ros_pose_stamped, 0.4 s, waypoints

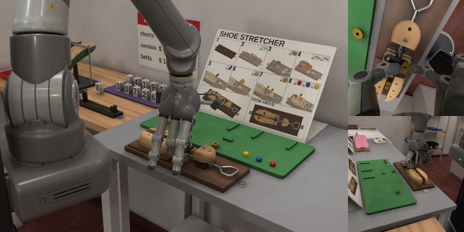R 407 31 50, 0 0 -100, -83 -56 0, 18, tips 0 -23 157, 30 112 167, 0 18 159, -30 115 165. Camera -159 -745 547, 53 75 -39, 82 -57 1
pose: {position: {x: 0.4072, y: 0.0311, z: 0.0500}, orientation: {x: 0.884, y: -0.468, z: 0.002, w: 0.001}}
gripper: {position: 0.0183}
thumb: {thumb_x: 0.0000, thumb_y: -0.0232, thumb_z: 0.1574}
index: {index_x: 0.0303, index_y: 0.1118, index_z: 0.1669}
middle: {middle_x: 0.0000, middle_y: 0.0184, middle_z: 0.1591}
ring: {ring_x: -0.0303, ring_y: 0.1151, ring_z: 0.1646}

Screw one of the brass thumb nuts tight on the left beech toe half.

pose: {position: {x: 0.4088, y: 0.0299, z: 0.0500}, orientation: {x: 0.997, y: -0.075, z: -0.001, w: 0.001}}
gripper: {position: 0.0179}
thumb: {thumb_x: 0.0000, thumb_y: -0.0204, thumb_z: 0.1578}
index: {index_x: 0.0303, index_y: 0.1210, index_z: 0.1596}
middle: {middle_x: 0.0000, middle_y: 0.0180, middle_z: 0.1590}
ring: {ring_x: -0.0303, ring_y: 0.1220, ring_z: 0.1592}
